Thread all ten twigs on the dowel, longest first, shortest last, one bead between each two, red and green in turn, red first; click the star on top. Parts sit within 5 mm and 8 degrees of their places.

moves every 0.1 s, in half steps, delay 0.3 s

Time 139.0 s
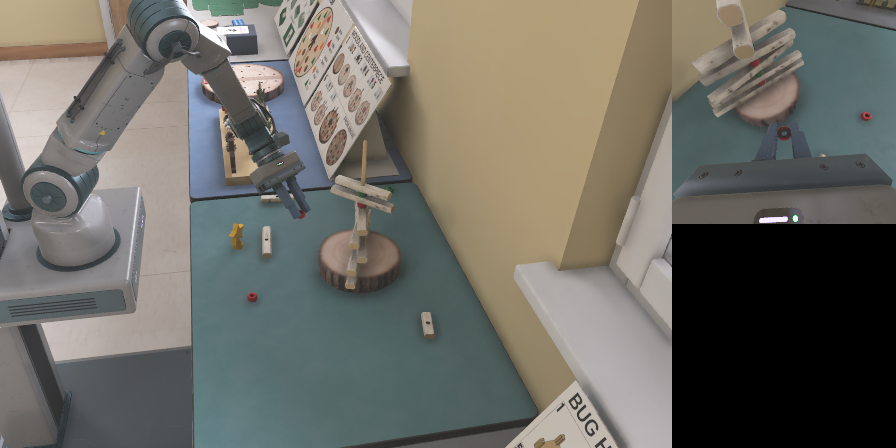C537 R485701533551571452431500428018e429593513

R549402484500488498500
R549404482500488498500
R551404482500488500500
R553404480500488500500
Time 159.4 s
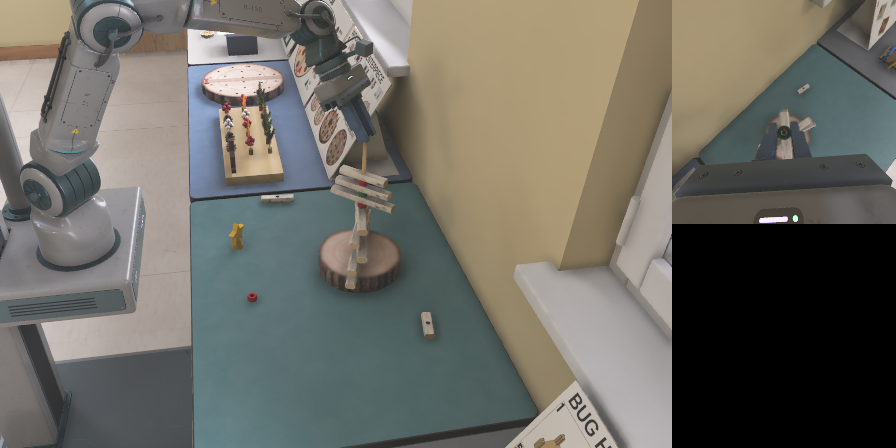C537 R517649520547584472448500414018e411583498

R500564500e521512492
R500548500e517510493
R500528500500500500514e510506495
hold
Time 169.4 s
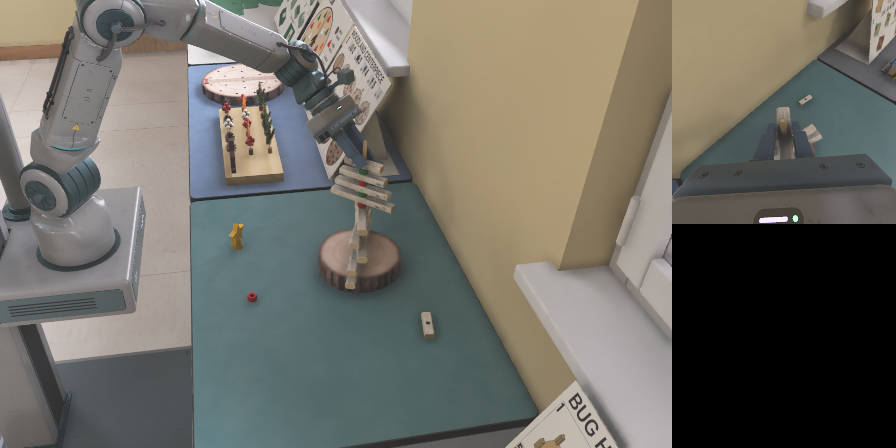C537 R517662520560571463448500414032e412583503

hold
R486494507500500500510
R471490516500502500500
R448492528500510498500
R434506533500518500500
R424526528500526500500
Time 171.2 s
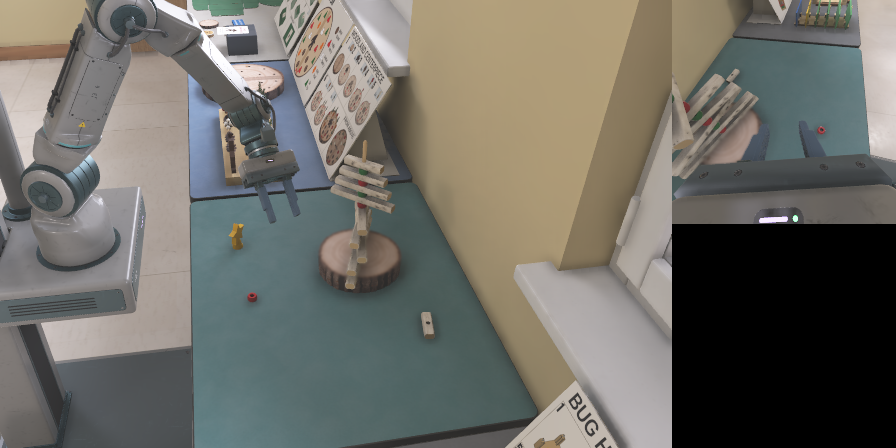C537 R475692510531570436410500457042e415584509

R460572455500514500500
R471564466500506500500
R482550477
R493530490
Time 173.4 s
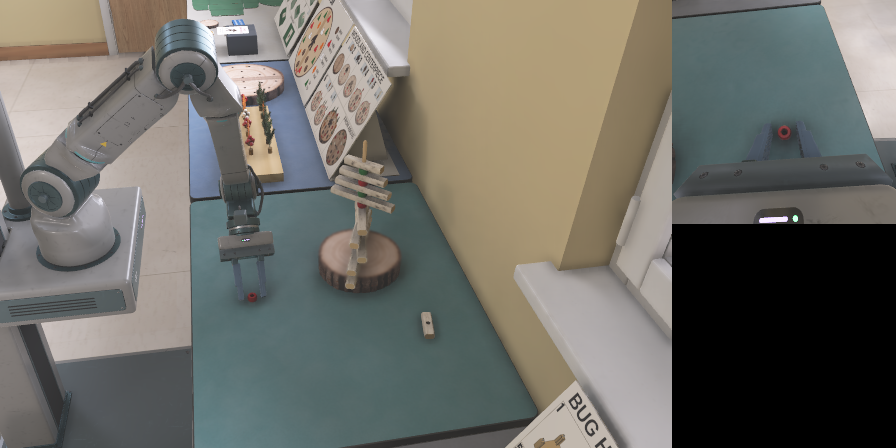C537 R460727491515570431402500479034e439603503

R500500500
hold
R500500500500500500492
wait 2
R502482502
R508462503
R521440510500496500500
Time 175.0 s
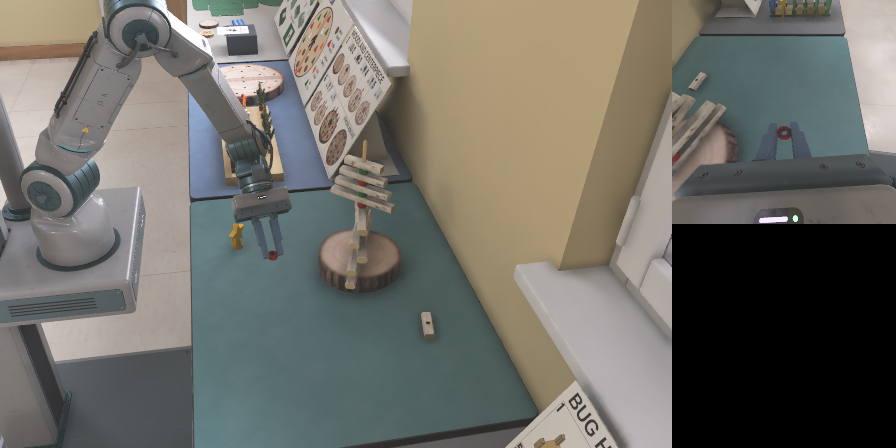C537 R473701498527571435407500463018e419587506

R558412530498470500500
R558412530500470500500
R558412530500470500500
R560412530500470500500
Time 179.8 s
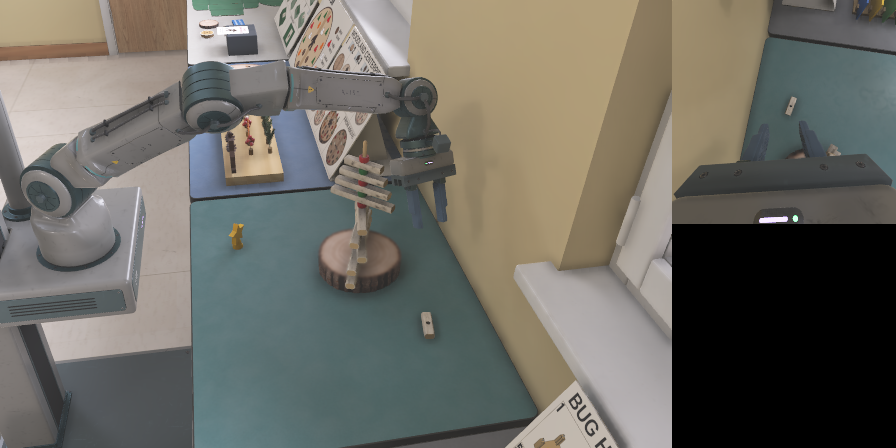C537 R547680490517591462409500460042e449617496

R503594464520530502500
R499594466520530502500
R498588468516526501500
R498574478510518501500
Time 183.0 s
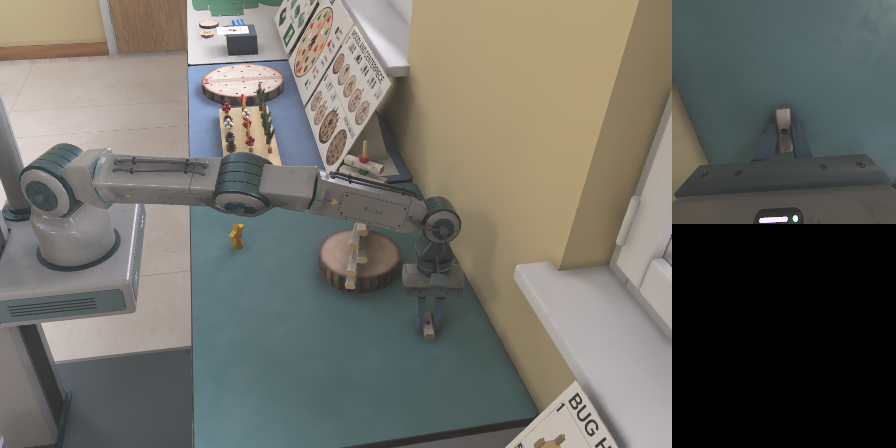C537 R548728474500598483400500500020e461655488

R481432511500488500500
R469420520500480500500
R456408529500472500500
R450406534500468502500
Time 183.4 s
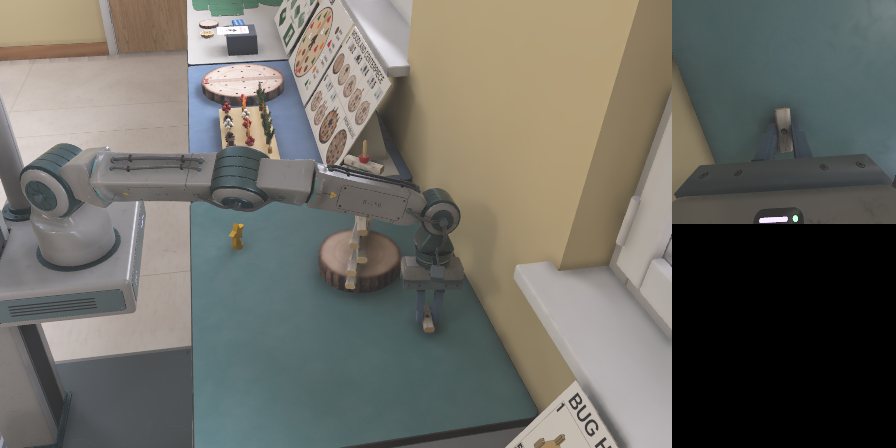C537 R547722475501598483400500498020e461651487

R447408538500466502500
R447410540500466502500
R445410540500466502500
R447410542502466502500e441426492
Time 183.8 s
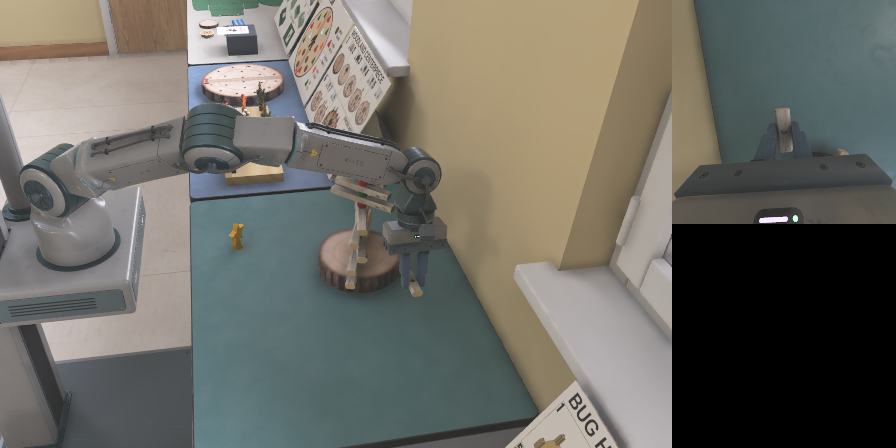C537 R538703481504598482403500477020e452628481

R449408544502466500500e441434494
R451408544500466500500
R453408546500466502500
R455408548500466502500
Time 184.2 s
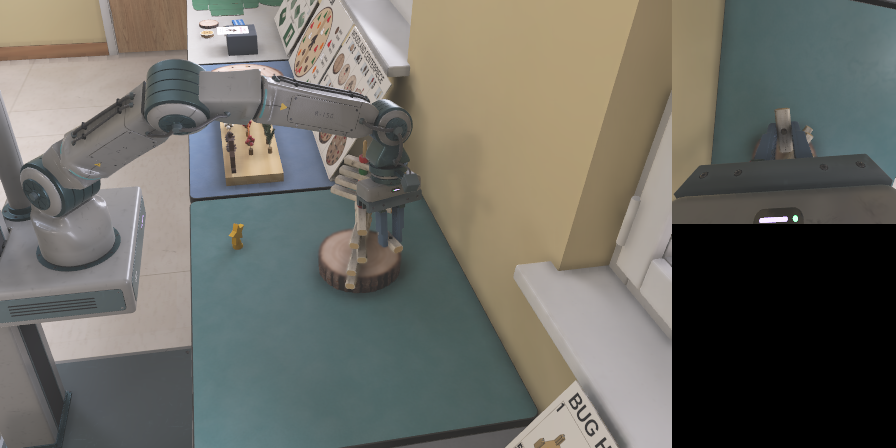C537 R527684490508598484412500453020e439610480

R460408551500466502500
R460410553500466502500
R462414559502466502500
R463420561502468502500
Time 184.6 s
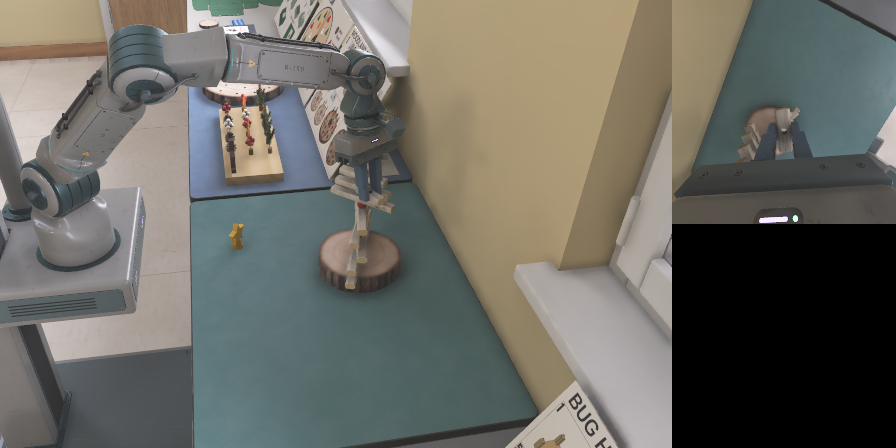C537 R517665500512598487426500433020e427598482

R466434559500476500500e475478516
R472454550500484500500
R480480534
R489500519
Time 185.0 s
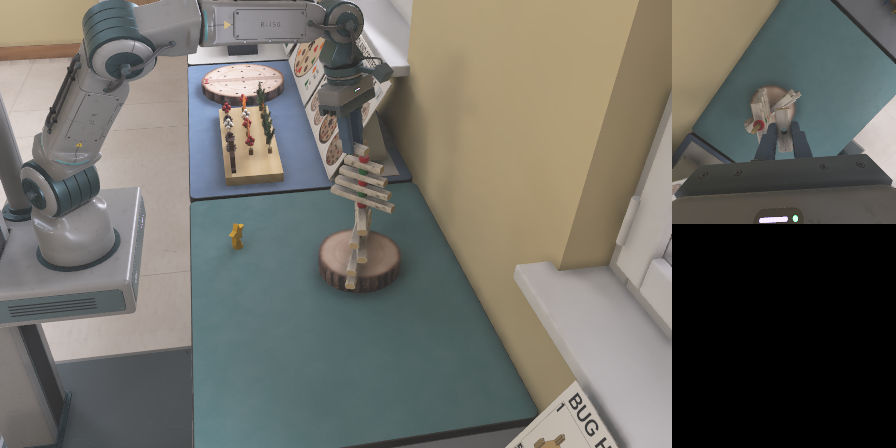C537 R509647512514598490444500417020e419590486

R497510508
R500508502
R502504500
R502502498
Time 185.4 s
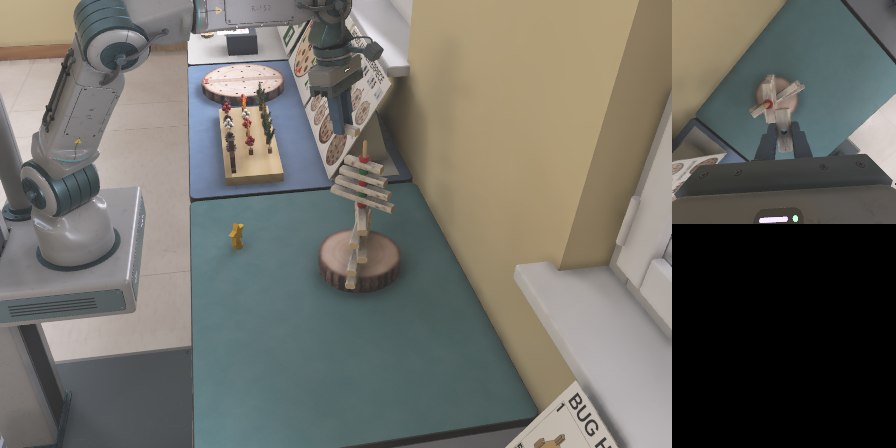C537 R505644519515598491448500415020e416587488

hold
hold
hold
R512500503
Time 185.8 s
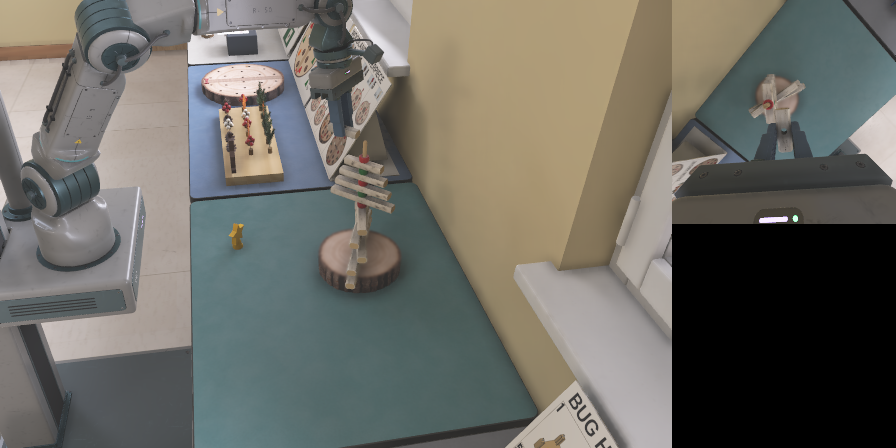C537 R505645519515599491448500415020e416588488

R527500506
R541500509
R545502511
R535510507
R522518502
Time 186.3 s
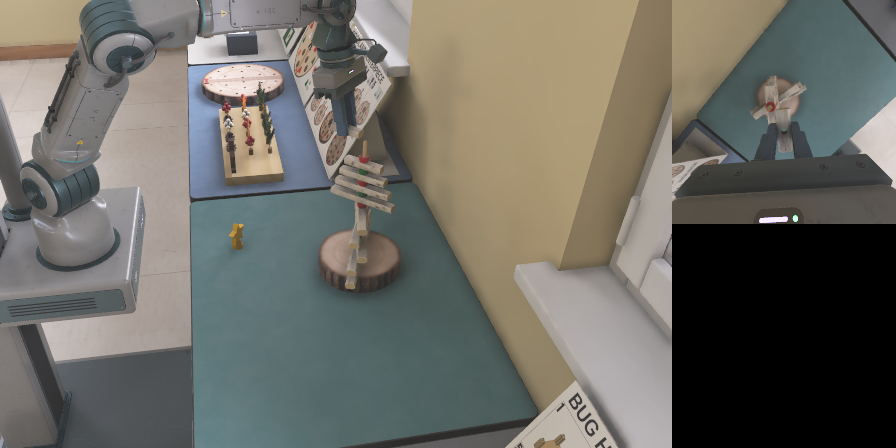C537 R508645519515599491448500415020e419589488

R510514499
R504508498
hold
hold
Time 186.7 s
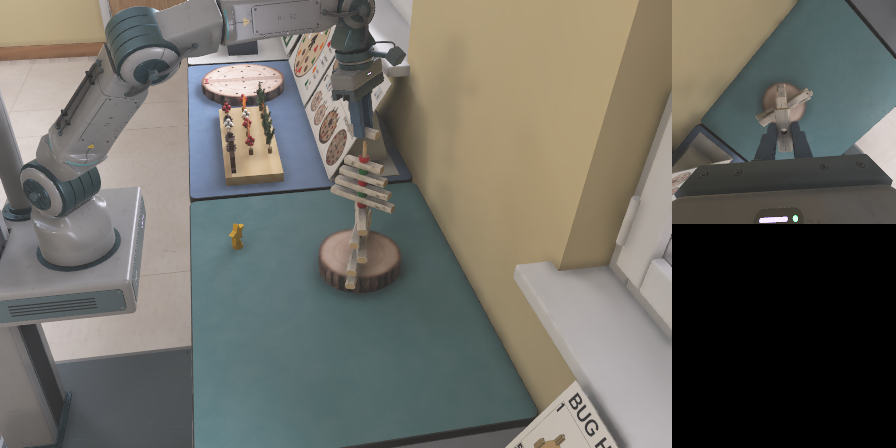C537 R515646521515599491448500415020e426594490

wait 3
R500502500
R500508500
R500512500
R500512500
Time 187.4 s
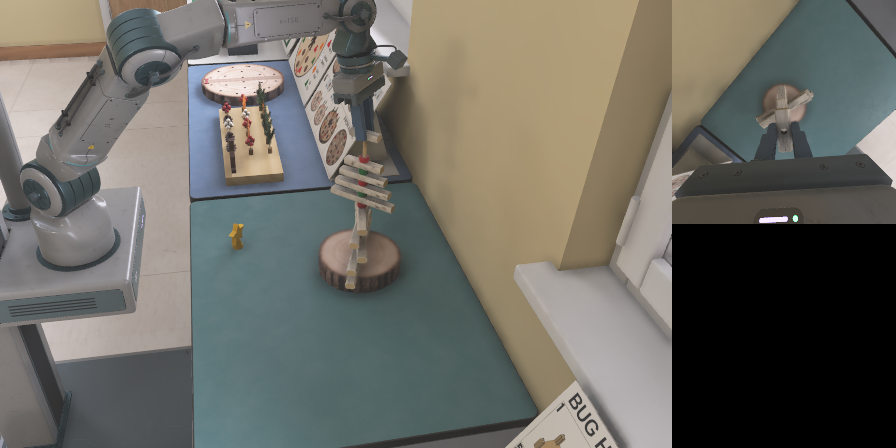C537 R516648520515598491448500415020e426594490

R500510500
R500510500
R500512500
R500510500
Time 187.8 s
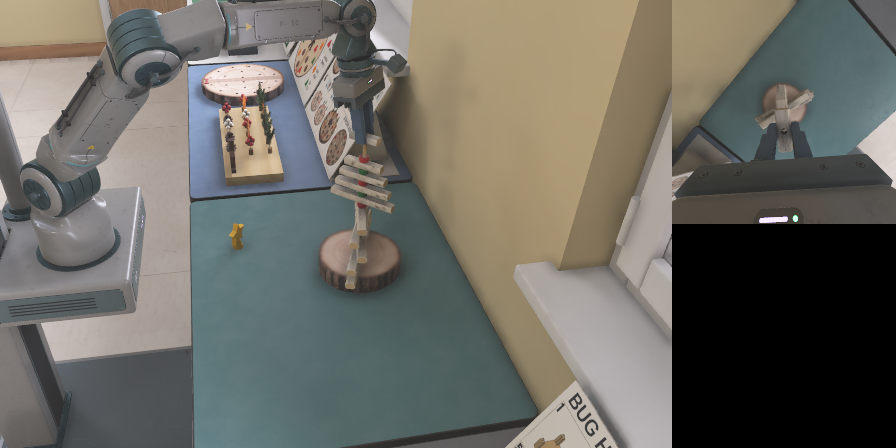C537 R516650520515598491448500415020e426594489

R500504500
hold
hold
R500512500
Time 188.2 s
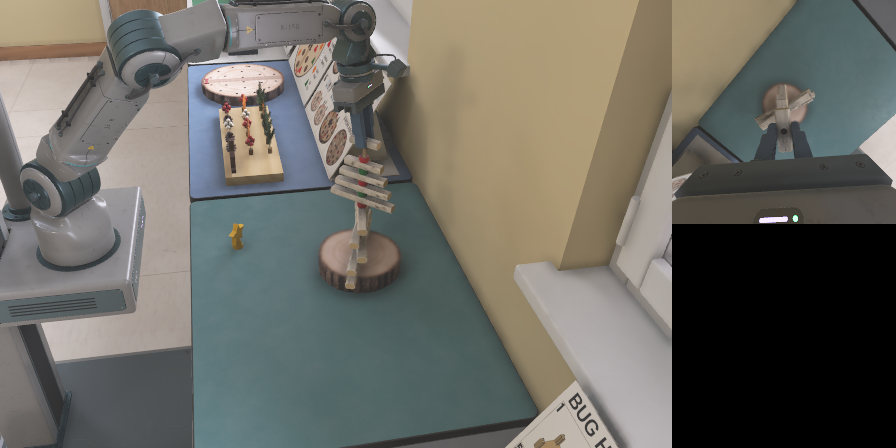C537 R516652521515598491448500415020e427594489

R500524500
R500526500
R500520500500500500512
hold
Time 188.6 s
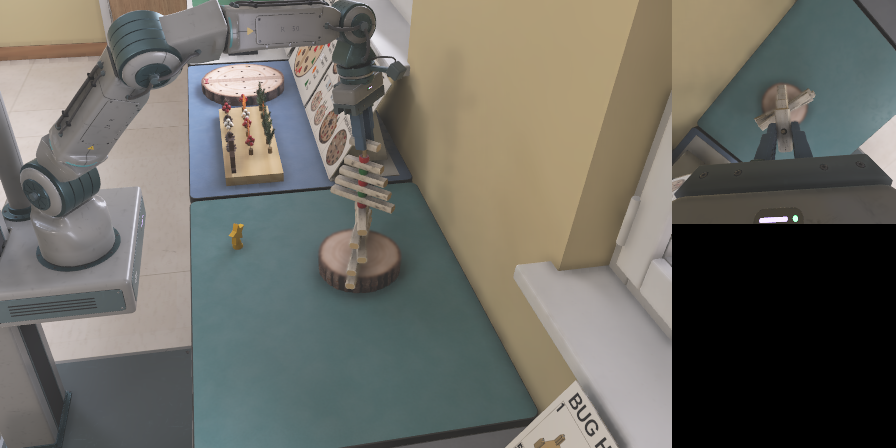C537 R516653521515598491448500415020e427595489

hold
hold
hold
hold
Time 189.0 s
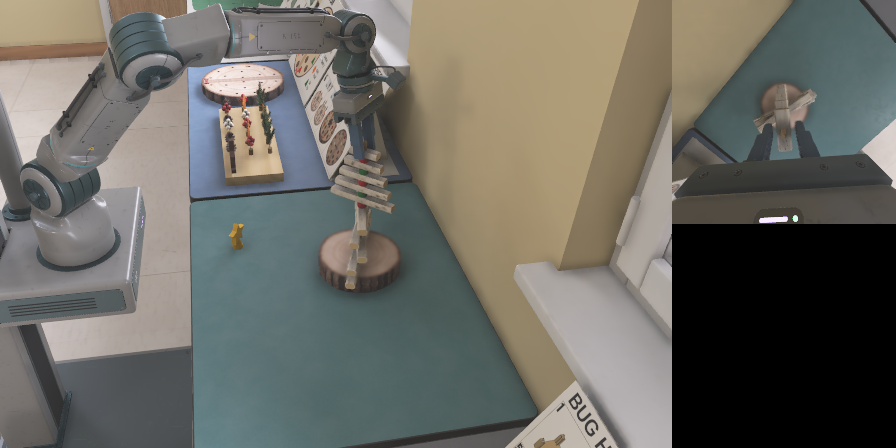C537 R516657521515598491448500415032e427595488

R485498507500500500510
R471498516500504498500
R460502523498510496500
R458512525495518492500
R456522523493526490500
R454528524491532491500
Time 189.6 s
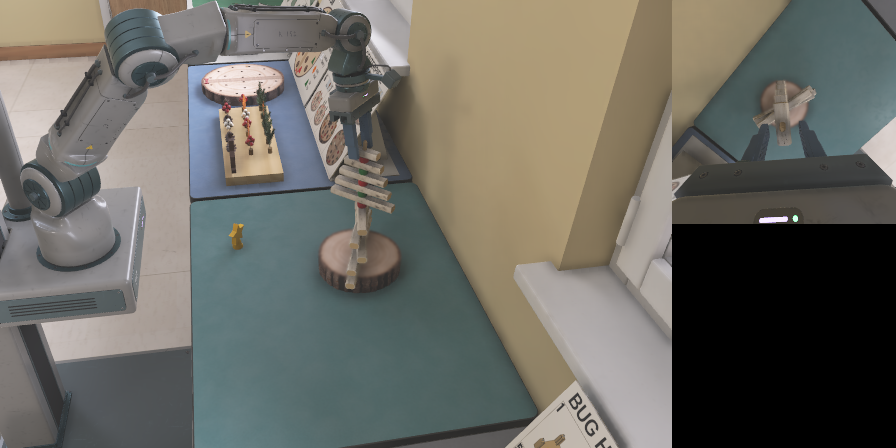C537 R513657522515598491447500415042e425593489

R454534524489534491500e476480530
R454536524489532491500
R453538520489532491500
R453538520489534491500
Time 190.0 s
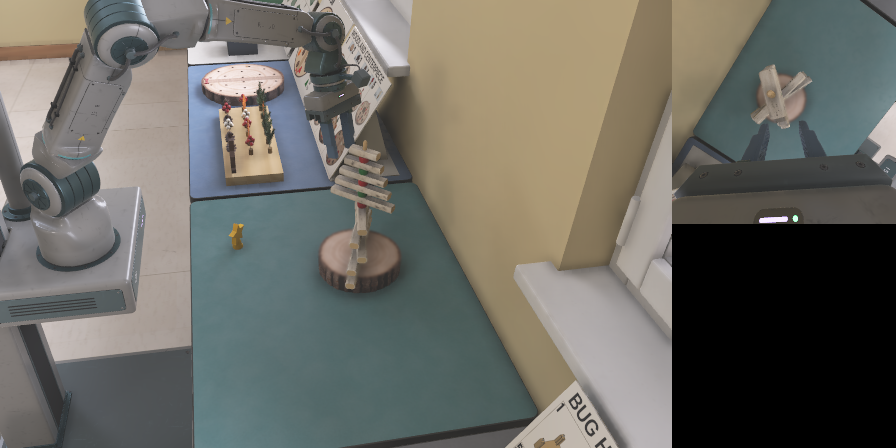C537 R504661527519597483433500426042e417587494

R453540520489534491500
R453540520487534493500
R453540518488534495500
R453540518488532495500
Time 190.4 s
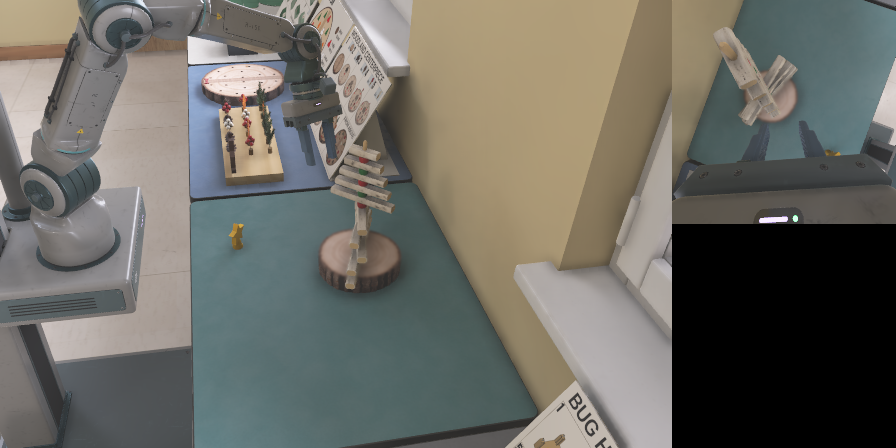C537 R494669532520594471417500444042e414584501

R453540516486534495500
R453542516486534497500
R453542516486534497500
R451540514488534497500
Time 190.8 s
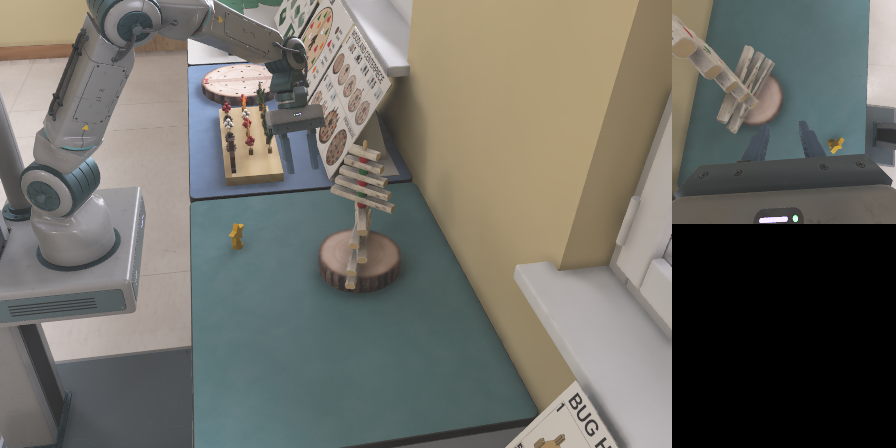C537 R484678535515590458406500466042e416585508

R451540514486532499500
R451540512486532501500
R451542512486534501500
R451540512488534501500e538532523
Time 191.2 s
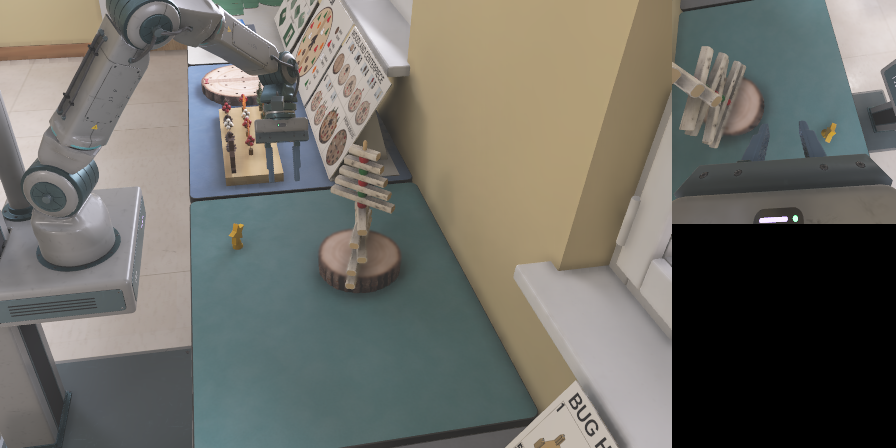C537 R473686539505584446400500491042e422588514

R453542512486534503500
R453542510486534503500
R456540507488530503500
R462536503492524505500
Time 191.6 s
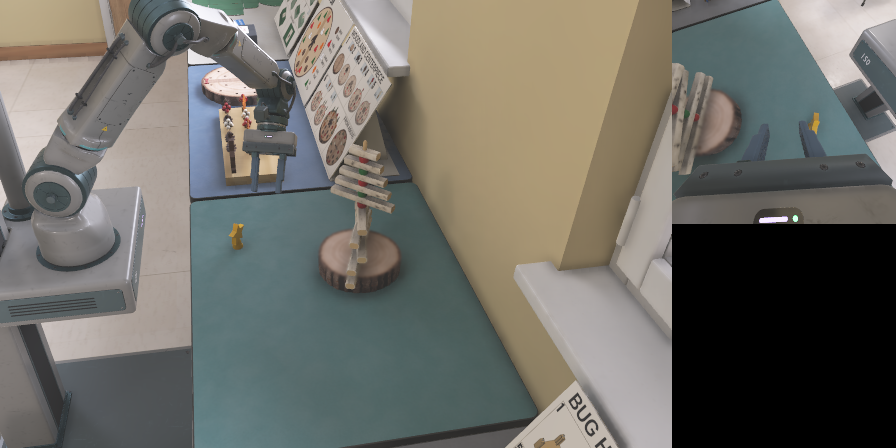C537 R463695541491578438401500515042e429594520

R470536496494518504500
R473536492496512502500
R483526493
R492512495
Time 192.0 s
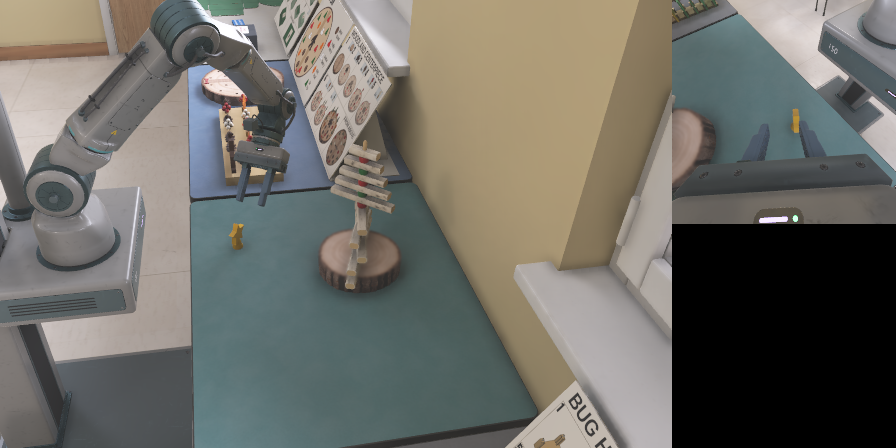C537 R454703543475572435407500536042e436601525

R498504498
hold
hold
hold
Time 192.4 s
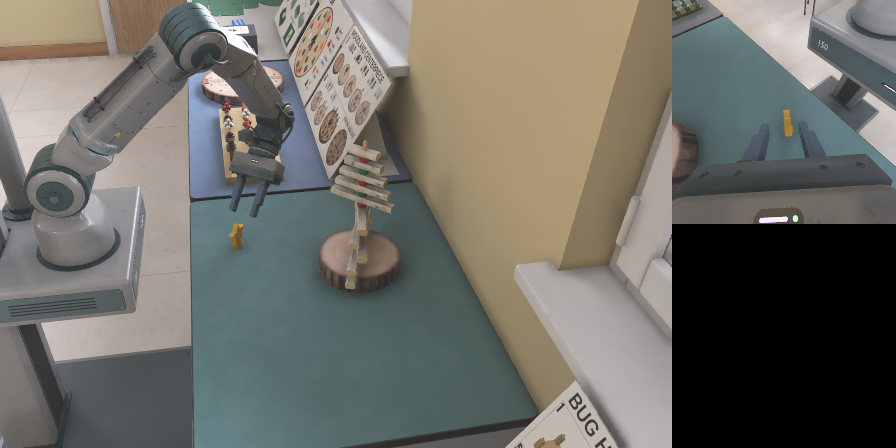C537 R450709541471571435409500541042e438603526

hold
R495508492
R491518485500498500500
R485532481
R485542481500498500500
R487542483500498500500
R491534487500498500484
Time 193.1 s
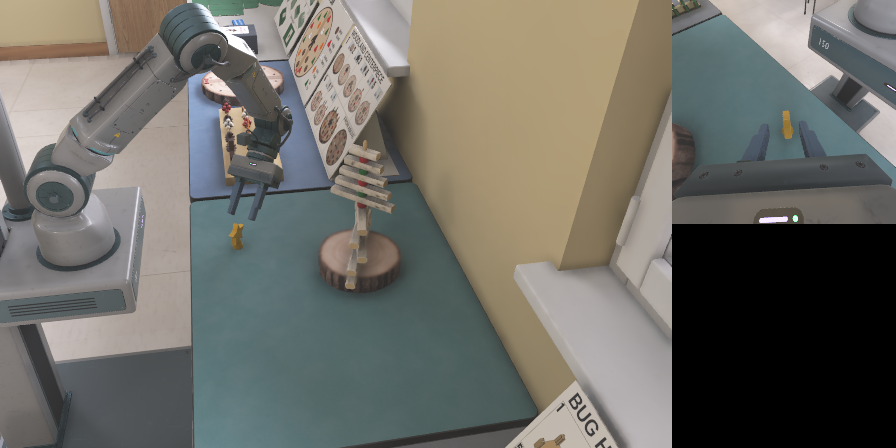C537 R449711540471571435409500541042e438603526

R495520492
R500510496
R500502498
hold
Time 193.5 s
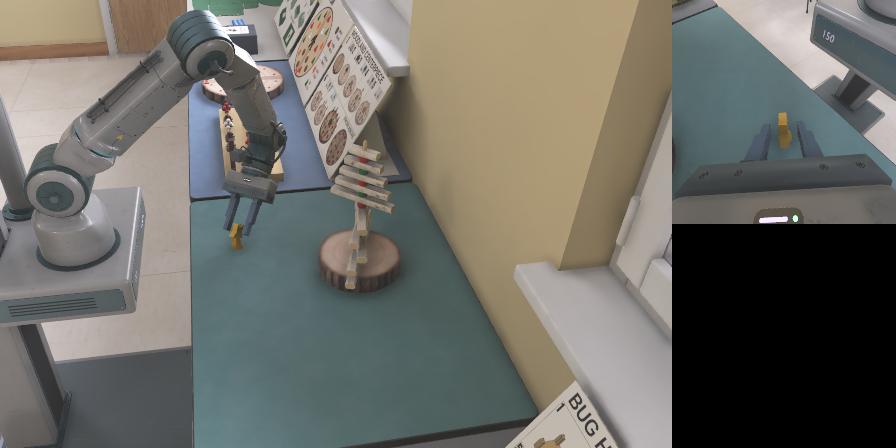C537 R446719536472571435408500539026e441607526

R500500500500500500474
R500500500
hold
hold
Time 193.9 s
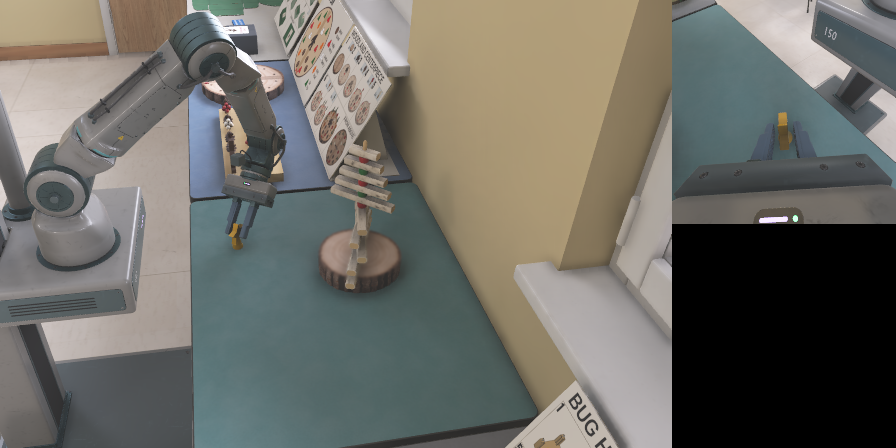C537 R446720536472570435408500539026e441607526

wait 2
R502482500
R506460500500498500500
R514442499500490500500e473466484
R524434498500480500500e467462484
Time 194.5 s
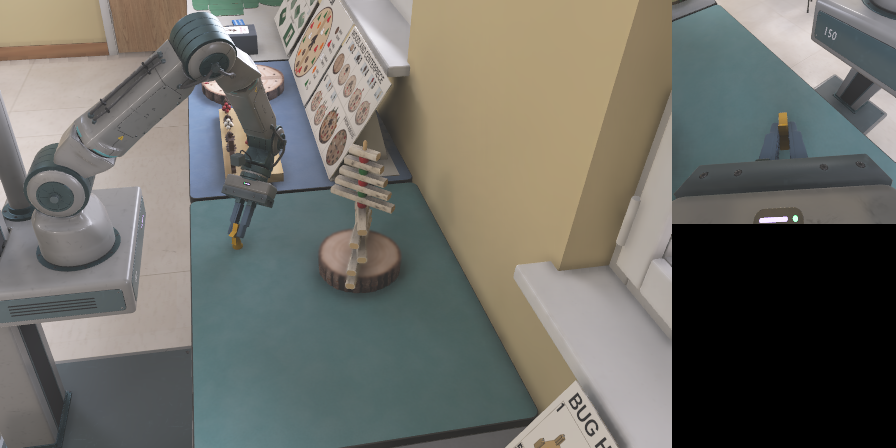C537 R446720536472570435408500539012e442607526

R536426497500470500500e461460487
R544422497498464500500
R550422494498462500500
R554422492498462500500
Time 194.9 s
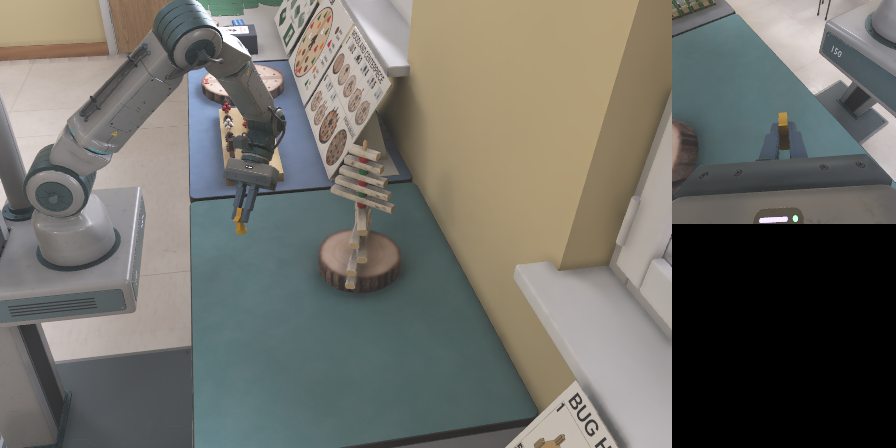C537 R450708535479571433405500530012e436601524

R555422488498462500500
R557424488498462500500
R557424488498462498500
R557426486498462498500
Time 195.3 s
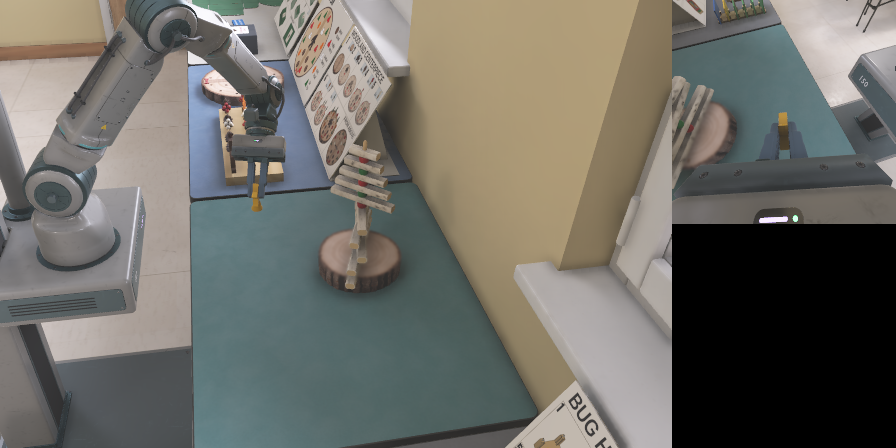C537 R461691534498570429400500502012e426592521

R559426485498460500500
R561428485500460500500
R561428483500462500500
R561430481500462500500
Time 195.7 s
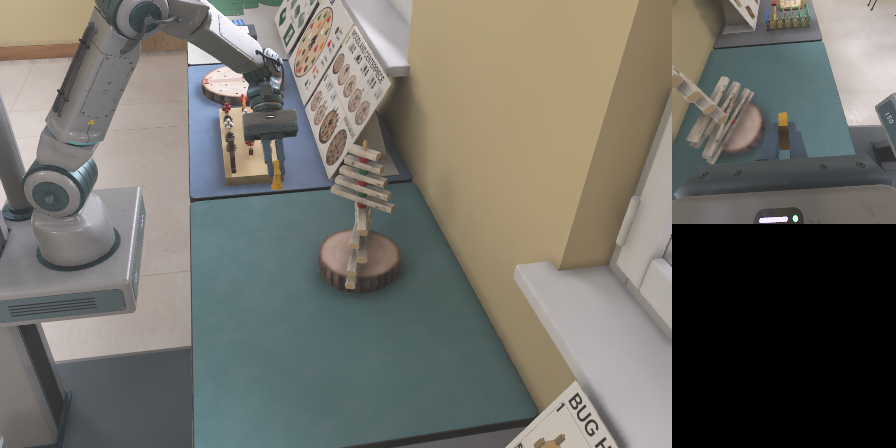C537 R473675531518570431403500475012e416585517

R563432483500462500500
R565432483500462500500
R565434483500462500500
R567436481500460500500
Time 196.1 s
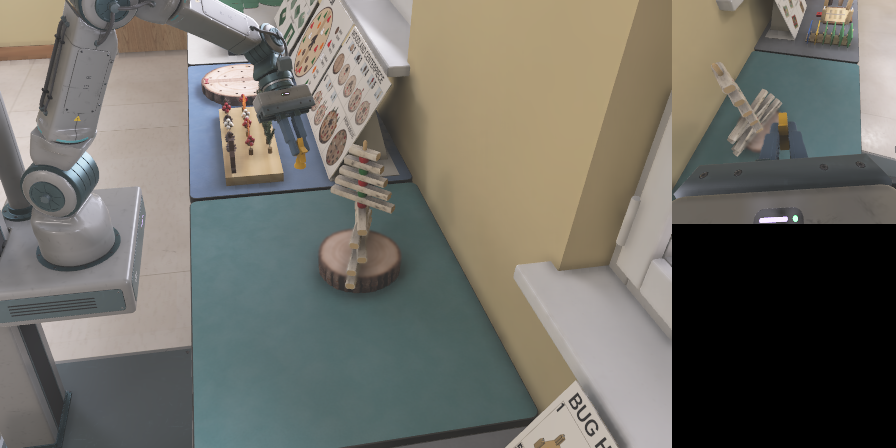C537 R486660528536570439414499448012e406580513

R567440481500462500500e480494479
R567446483502464500500
R567456483502470500500
R561466483500478500500
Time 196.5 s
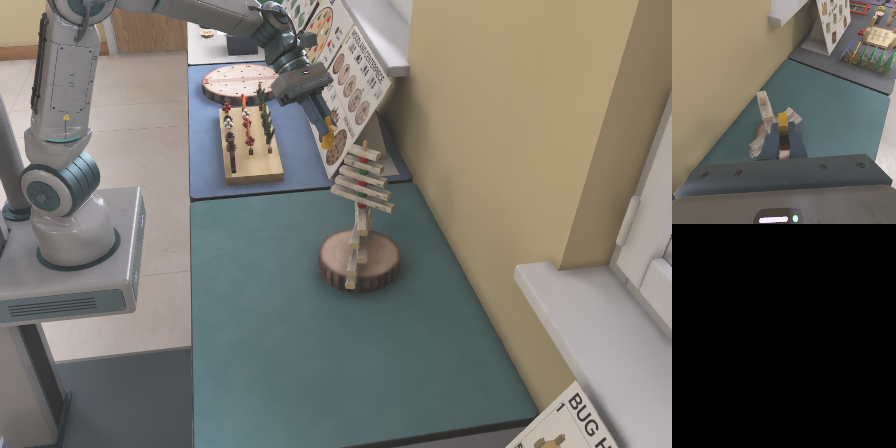C537 R500646524552570452432499426012e398577510

R549488486500488500500
R533506491
R518512497
R506508498
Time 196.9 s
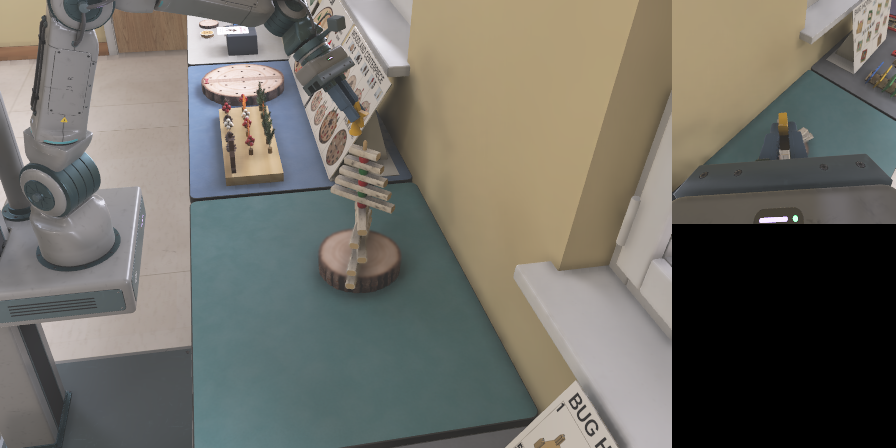C537 R514638521560571463448500415012e399577506

R500504498
hold
hold
hold
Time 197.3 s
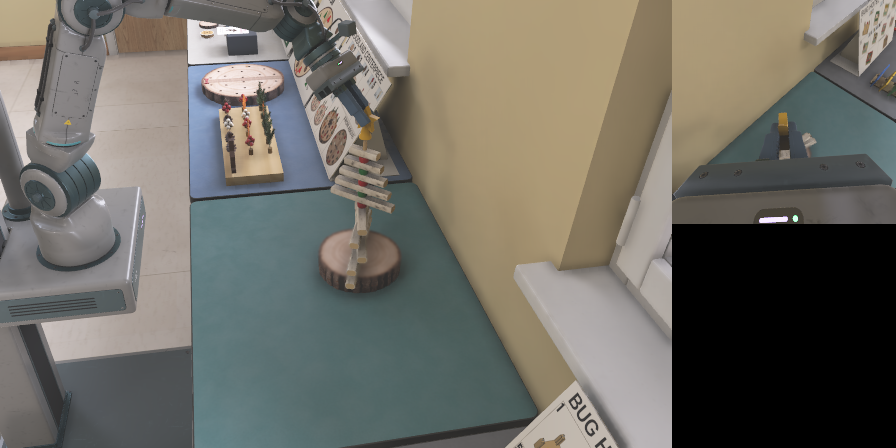C537 R517640520560571464448500414012e403579505

hold
R500502500
R500506500
R500510500
R500512500
R500512500
R500510500
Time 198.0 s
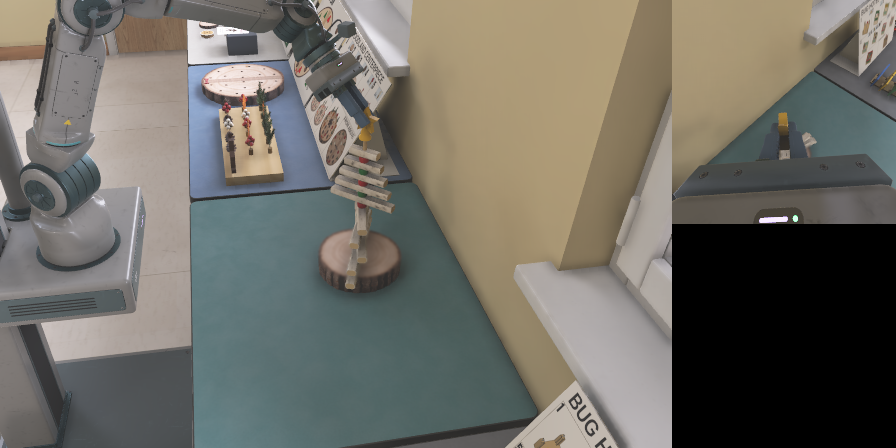C537 R517640520560571464448500414012e403579505

R500510500
R500510500
R500512500
R500512500
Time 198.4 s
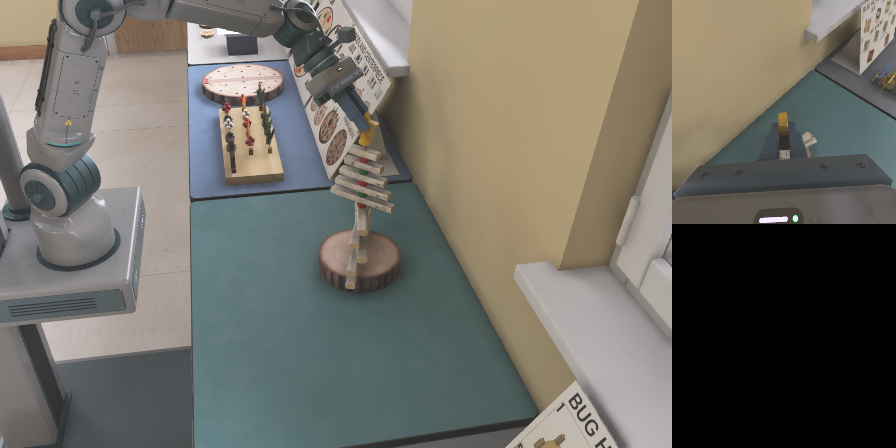C537 R517643520560571464448500414012e404579505

R500510500
R500512500
R500516500
R500520500
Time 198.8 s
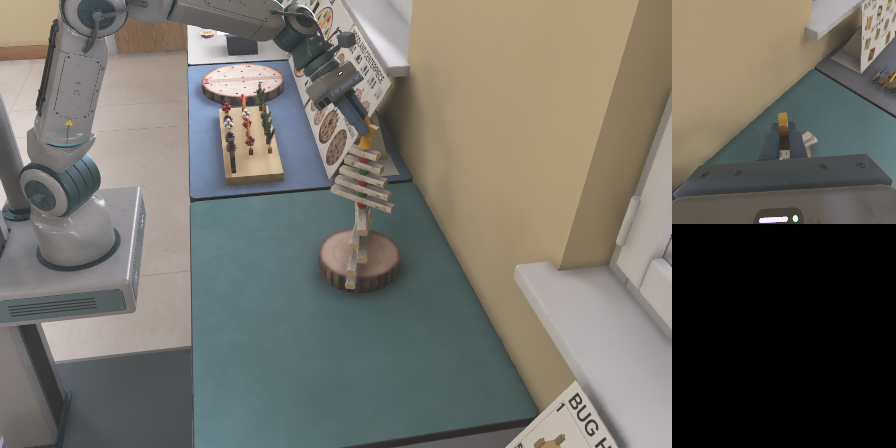C537 R517645520561571464448500415012e405579505

hold
R500520500
hold
hold
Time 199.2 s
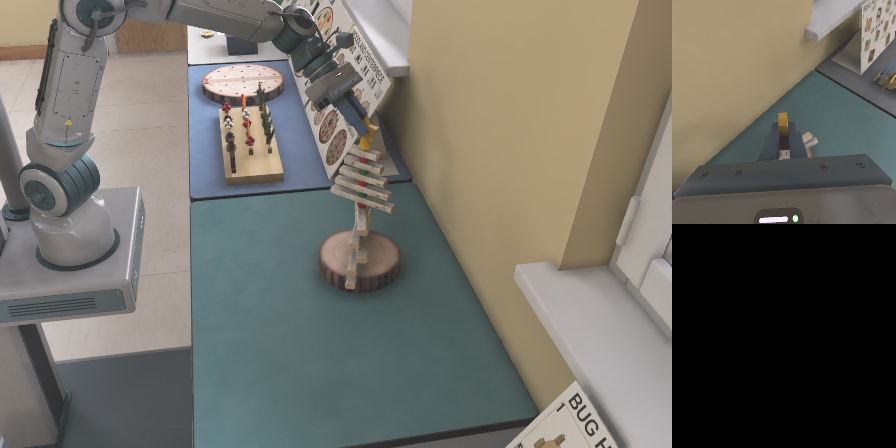C537 R517645520562570463448501414012e405579505

R500512500500500504500
R500506500
R500502500
R500498500
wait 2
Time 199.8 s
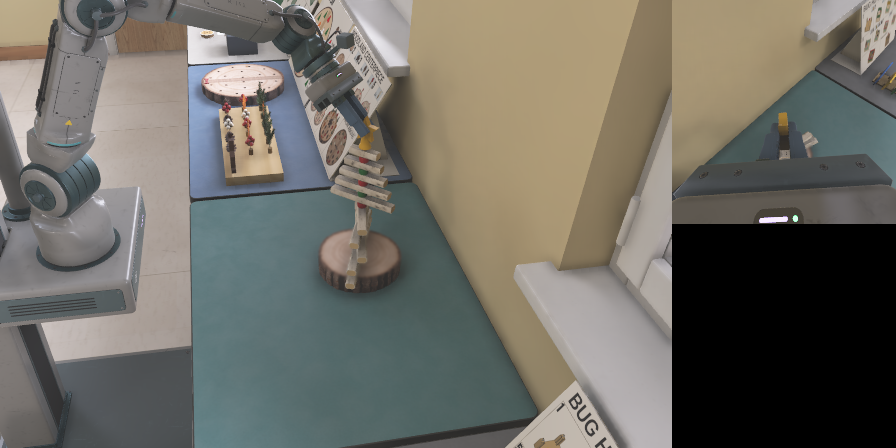C537 R517645520561570463448500414012e405579505

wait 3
R498498500500500500530
R498500500
hold
R500500500
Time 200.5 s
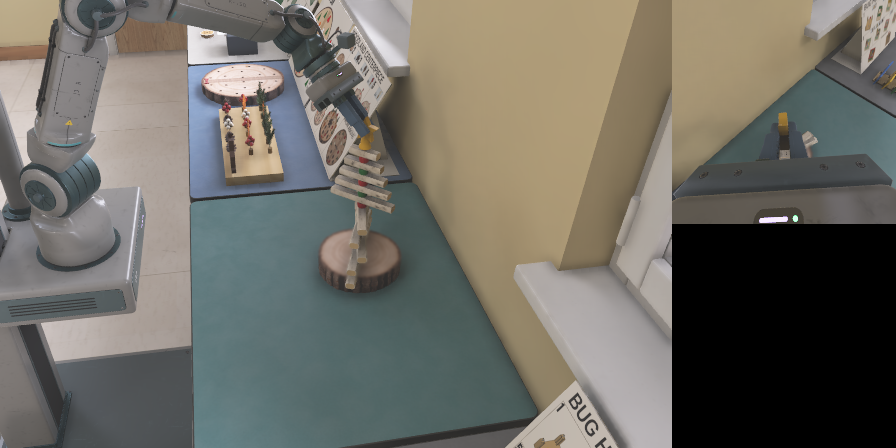C537 R517645520561571463448500415012e405579505

R492490505
R481476511
R467458519
R458444525
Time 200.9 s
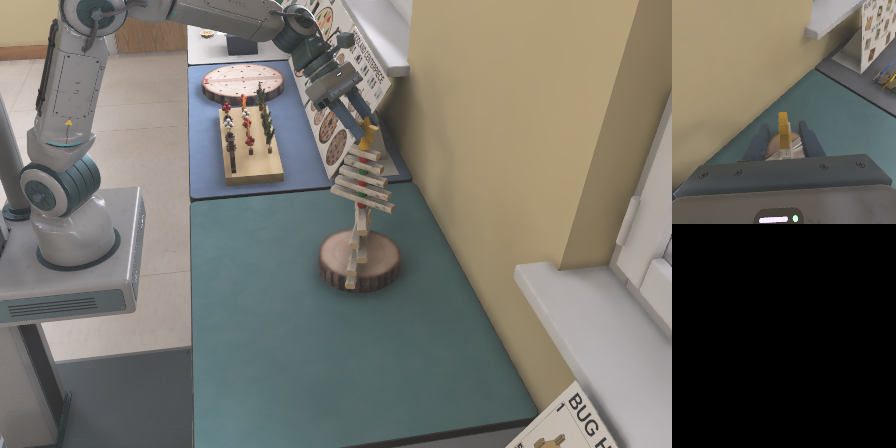C537 R517645520561571464448500414042e404579505

R450436530
R448434532
R454442526
R465454521
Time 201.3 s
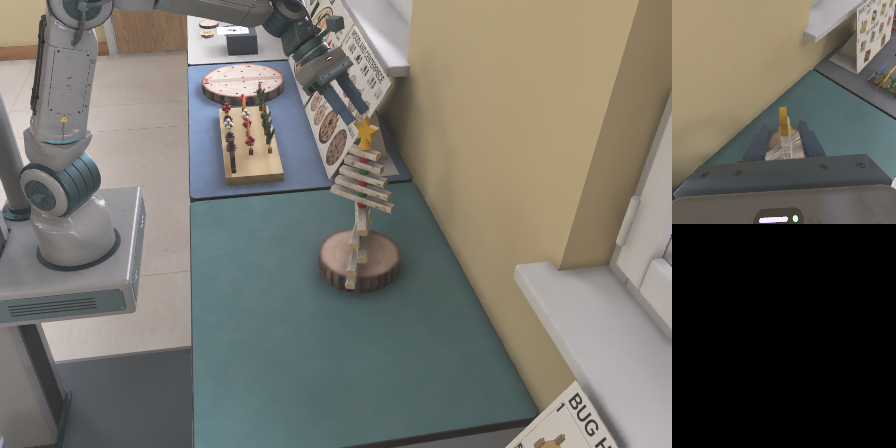C537 R511637524561571464448500414042e397577507

R479470514
R488484507
hold
hold
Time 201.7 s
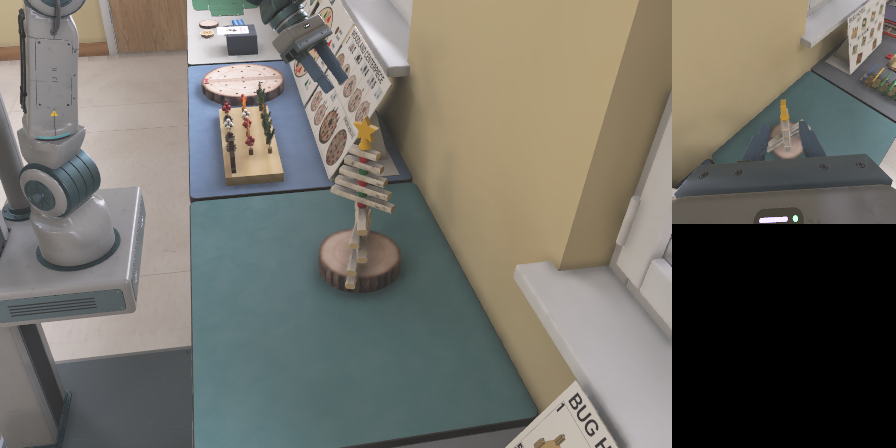C537 R501625529561570464448501414042e387574511

hold
hold
hold
hold
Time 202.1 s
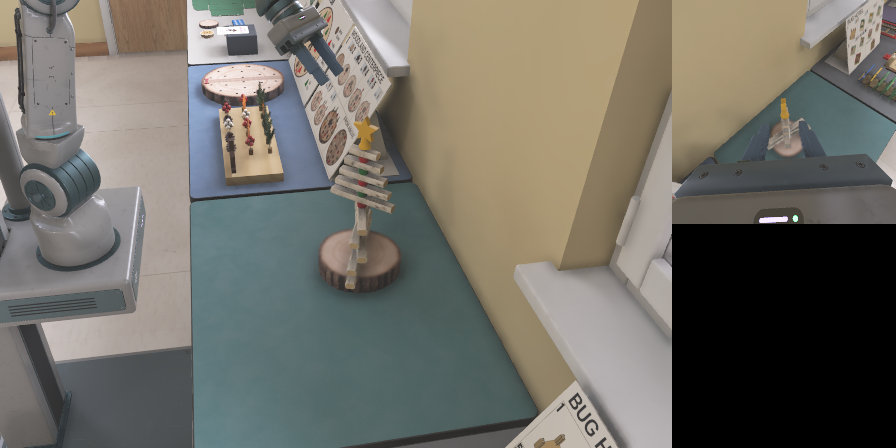C537 R500623530561571464448500414042e386574512

hold
hold
hold
hold
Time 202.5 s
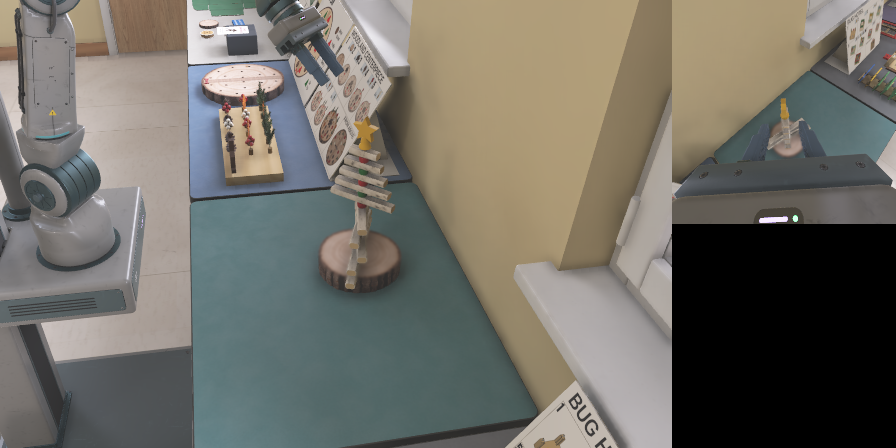C537 R500623530561571464448500414042e386574512

hold
hold
hold
hold
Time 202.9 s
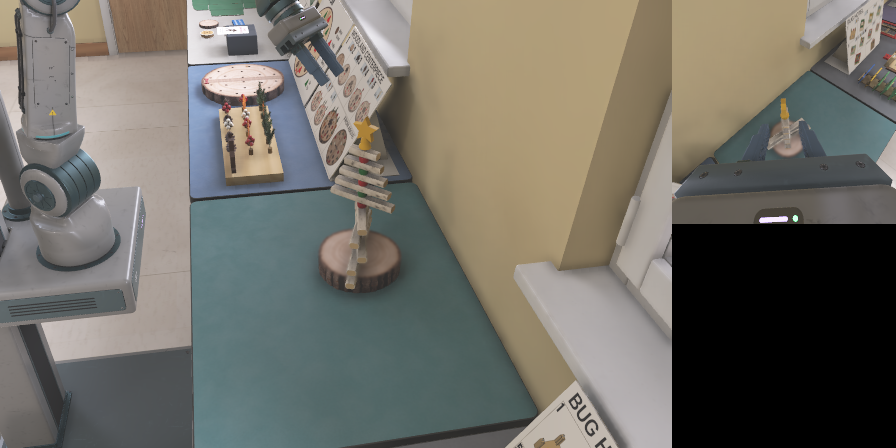C537 R500623530561571464448500414042e386574512

done
